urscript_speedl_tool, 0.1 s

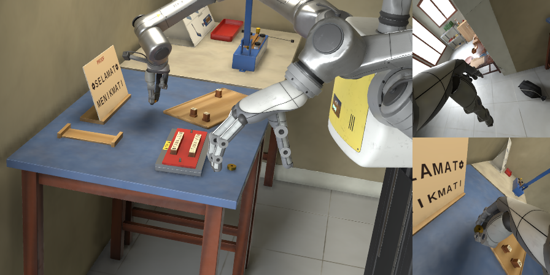R -101 760 2030, 0 100 0, 11 0 99, 16, tips 16 34 133, 26 67 135, 7 66 135, -11 45 61. L 118 482 1039, 0 100 0, 99 0 16, 104, tips 9 10 133, 25 -112 135, 6 -113 135, -11 -113 131. Base. Camera 815, 3 40 92, 100 -9 0

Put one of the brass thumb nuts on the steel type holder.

speedl(in_tool([-0.111, -0.179, -0.061, -0.01, 0.01, -1.57]), a=5) # right
rq_move(252) # right
set_thumb([0.000, 0.000, 0.000]) # right
set_index([0.000, 0.000, 0.000]) # right
set_middle([0.000, 0.000, 0.000]) # right
set_ring([0.000, 0.000, 0.000]) # right
speedl(in_tool([-0.002, 0.003, -0.001, 0.00, 0.00, 0.00]), a=5) # left
rq_move(0) # left
set_thumb([0.000, 0.000, 0.000]) # left
set_index([0.000, 0.000, 0.000]) # left
set_middle([0.000, 0.000, 0.000]) # left
set_ring([0.000, 0.000, 0.000]) # left
set_base([0.000, 0.000, 0.00])
